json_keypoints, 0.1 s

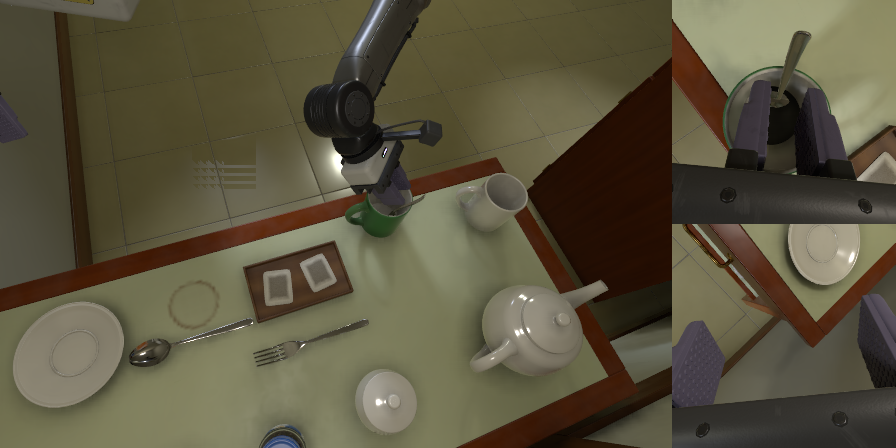R 420 107 246, 44 39 -81, 90 -10 44, 94. L 325 631 118, 21 64 -74, 95 -32 0, 21. Base. Camera 641 508 635, -42 6 -90, -9 99 10
{"right": {"points": [368.0, 59.6, 342.7, 369.3, 112.3, 220.7, 471.3, 101.4, 270.4]}, "left": {"points": [299.9, 554.7, 206.7, 344.6, 624.6, 117.6, 305.9, 637.5, 117.7]}, "base": [0.0, 0.0, 0.000]}

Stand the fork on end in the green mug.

{"right": {"points": [368.1, 59.3, 342.7, 369.4, 112.0, 220.8, 471.5, 101.1, 270.4]}, "left": {"points": [297.6, 540.9, 229.9, 350.5, 607.9, 141.0, 297.5, 625.1, 139.9]}, "base": [-0.1, -0.2, 0.000]}
